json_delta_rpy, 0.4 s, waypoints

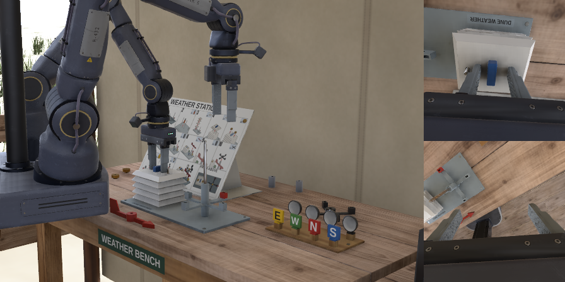R 401 -299 315, 0 0 -100, -21 -98 0, 110. L 379 57 110, 0 0 -100, -26 97 0, 43. Base. Camera -310 -1598 533, 46 87 -19, 89 -46 0

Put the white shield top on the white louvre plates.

{"right": {"position": {"x": 0.3, "y": -0.3, "z": -0.1}, "rotation": {"roll": 0.5, "pitch": 0.2, "yaw": -0.2}}, "left": {"position": {"x": 0.5, "y": -0.5, "z": 15.4}, "rotation": {"roll": -0.2, "pitch": 0.3, "yaw": 0.7}, "grip": 0.40}, "base": {"forward": -0.1, "left": 0.0, "turn_left": 0.0}}
